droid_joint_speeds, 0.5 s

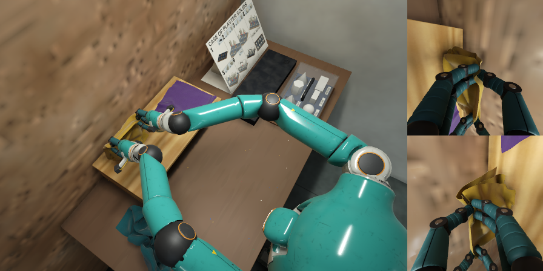R joints 96 34 -73 64 -138 56 65, 764 -73 263, 83 2 -55, -55 -1 -83, 0, tips 0 -11 145, 12 2 146, -12 1 145. L joints 119 28 -121 61 -110 36 86, 766 65 261, 83 0 -56, 56 2 83, 0, tips 0 12 144, 12 -1 144, -12 0 146. Torso joints 478. Base. Camera 218 267 1121, 31 -41 -86, -83 -55 -4

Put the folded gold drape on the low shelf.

[-0.08, 0.09, 0.01, 0.27, 0.09, 0.17, 0.05, 1.00, 0.000, 0.000, 0.000, 0.000, 0.000, 0.000, 0.000, 0.000, 0.000, 0.01, 0.08, 0.02, 0.27, 0.05, 0.08, 0.04, 1.00, 0.000, 0.000, 0.000, 0.000, 0.000, 0.000, 0.000, 0.000, 0.000, 0.000, 0.000, 0.000, 0.000]
